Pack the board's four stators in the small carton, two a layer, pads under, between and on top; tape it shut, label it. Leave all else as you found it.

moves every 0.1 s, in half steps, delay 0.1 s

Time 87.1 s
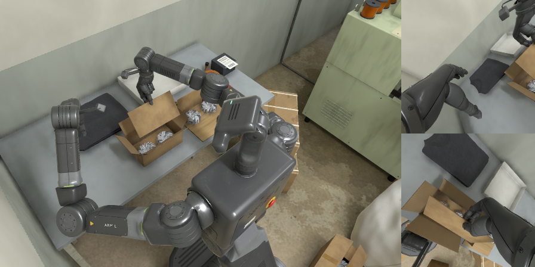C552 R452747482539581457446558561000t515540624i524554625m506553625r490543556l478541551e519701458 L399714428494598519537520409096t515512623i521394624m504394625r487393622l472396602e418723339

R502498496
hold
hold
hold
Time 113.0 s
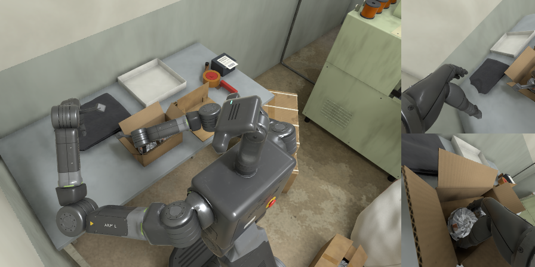C552 R449798462500600500511500599089t514495625i524598626m506598625r489543556l478541551e523733452 L399714428494598519537520409096t515512623i521394624m504394625r487393622l472396602e418723339

Rt500499500i500502500m500502500
Rt500496499i500503499m500507500r500499501l500499501
Rt500495499i500504499m500507500r500498504l500499504
Ri500504499r500499503l500499503
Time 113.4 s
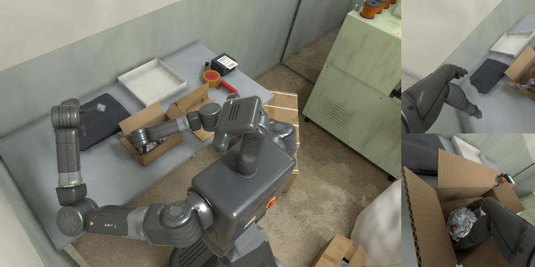C552 R449797462500600500511500599096t514491624i524603625m506605625r490541558l478540553e523733453 L399714428494598519537520409096t515512623i521394624m504394625r487393622l472396602e418723339

Rt501497499r500499507l501499505
Rl501499504
Ri500501500l501499504
Rr500500502
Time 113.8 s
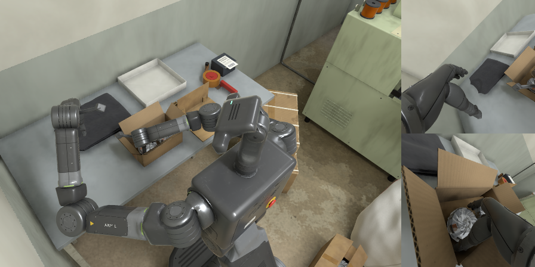C552 R449797462500600500511500599096t515488623i524605625m506606625r490540565l479539559e523733453 L399714428494598519537520409096t515512623i521394624m504394625r487393622l472396602e418723339

hold
hold
Rr500500501
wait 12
R502474500
R502448500
R502420502
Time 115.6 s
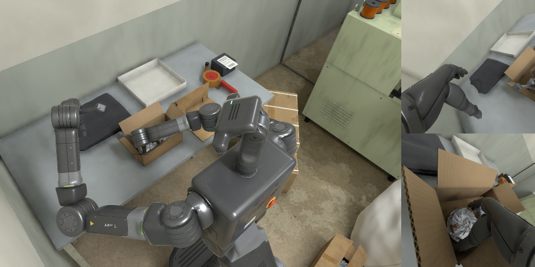C552 R449795462500600500511500599096t515488623i524605624m506606625r490540566l479539559e523731454 L399714428494598519537520409096t515512623i521394624m504394625r487393622l472396602e418723339

R504408500e498454522
R502400500
R502406500
R502422500
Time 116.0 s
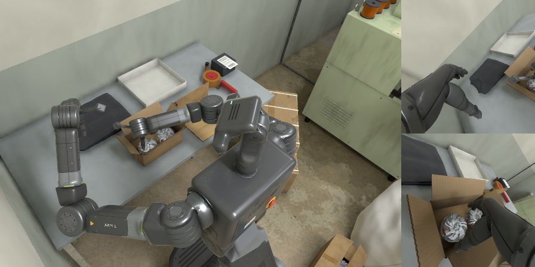C552 R449777462500600500511500599096t515488623i524605624m506606625r490540566l479539559e523723458 L399714428494598519537520409096t515512623i521394624m504394625r487393622l472396602e418723339

R504444500
R504470498
R502486500
hold
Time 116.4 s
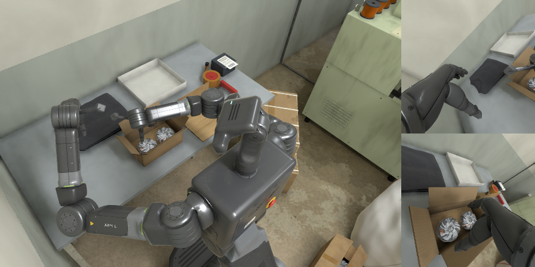C552 R449767462500600500511500599096t515488623i524605624m506606625r490540566l479539559e523719459 L399714428494598519537520409096t515512623i521394624m504394625r487393622l472396602e418723339

hold
hold
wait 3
B504500505
B514498518
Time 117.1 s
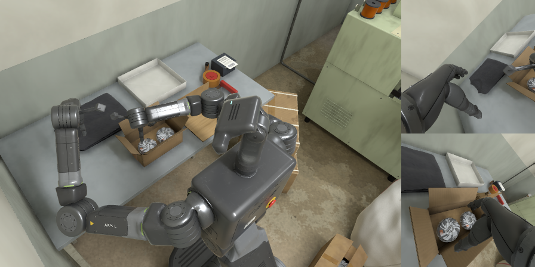C552 R449767462500600500511500599096t515488623i524605624m506606625r490540566l479539559e522719459 L399714428494598519537520409096t515512623i521394624m504394625r487393622l472396602e418723339

B527497535
B535496544
R496504508 B535497543
B525497530
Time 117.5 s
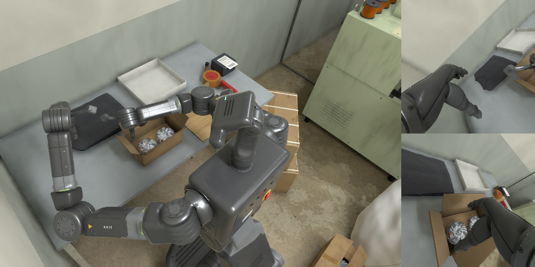C552 R433767461500600500501500600096t515488623i524605624m506606625r490540566l479539559e503719466 L387714422492598519546520414096t515512623i521394624m504394625r487393622l472396602e413723336

B510499513
hold
hold
hold
